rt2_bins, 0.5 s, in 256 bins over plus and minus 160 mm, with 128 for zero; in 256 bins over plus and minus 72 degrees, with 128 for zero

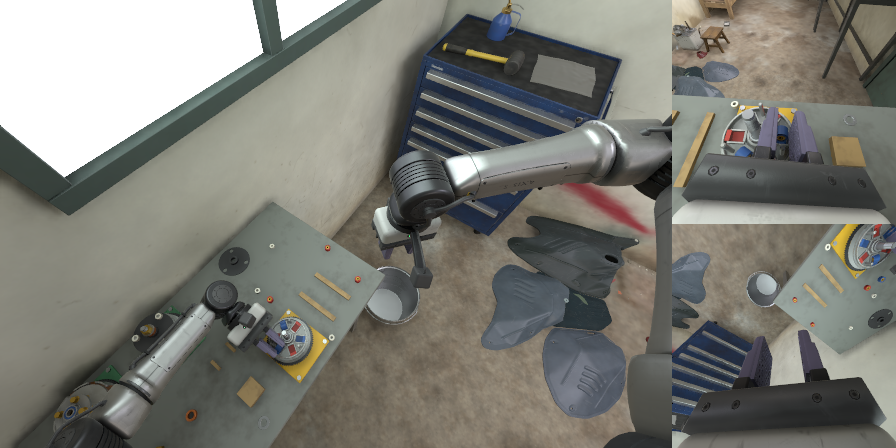R 400 -230 348, 0 0 -100, 16 99 1, 35. L 376 61 96, -79 -48 -37, -47 87 -13, 17. Base. Head -24 59. Camera 222 -28 825, 47 -21 -85, -41 -91 0

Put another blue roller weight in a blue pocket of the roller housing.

0 128 128 128 128 128 128 160 128 128 123 124 133 127 214 128 128 128 128 128
